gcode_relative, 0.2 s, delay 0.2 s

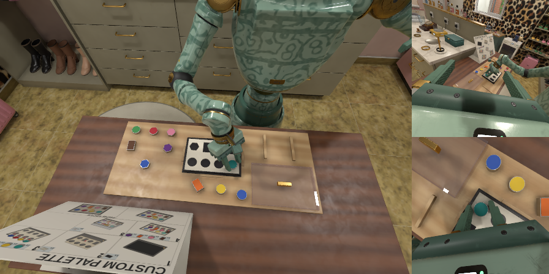R 504 -167 837, 31 31 -90, 70 -71 0, 37. L 402 207 1197, 54 -81 -22, -83 -55 -2, 110. Base. Camera 782 -223 1484, -50 -6 -86, -9 100 -2

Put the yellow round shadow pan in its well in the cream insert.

T1 G91 G1 X30.4 Y-13.5 Z5.3 A-0.4 B0.3 C-7.8 S47.0
